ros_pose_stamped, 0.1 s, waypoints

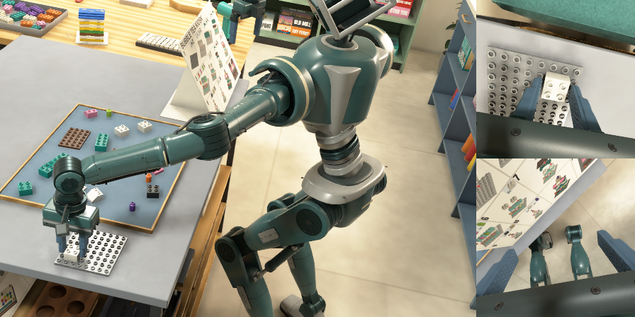R 411 -67 249, 0 0 -100, 0 -100 0, 110. L 137 791 30, 0 0 -100, 85 52 -1, 38. Base. Camera -687 1328 979, 49 -66 -57, -74 -66 13
right_pose: {position: {x: 0.4111, y: -0.0669, z: 0.2489}, orientation: {x: 1.000, y: 0.000, z: 0.000, w: 0.000}}
right_gripper: {position: 0.1100}
left_pose: {position: {x: 0.1369, y: 0.7906, z: 0.0296}, orientation: {x: -0.488, y: -0.873, z: 0.003, w: 0.001}}
left_gripper: {position: 0.0383}
base: {forward: 0.0000, left: 0.0000, turn_left: 0.000}

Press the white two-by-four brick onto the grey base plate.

right_pose: {position: {x: 0.4110, y: -0.0672, z: 0.2486}, orientation: {x: 1.000, y: 0.000, z: 0.000, w: 0.000}}
left_pose: {position: {x: 0.1363, y: 0.7909, z: 0.0464}, orientation: {x: -0.489, y: -0.872, z: 0.001, w: -0.001}}
base: {forward: 0.0002, left: -0.0001, turn_left: 0.000}
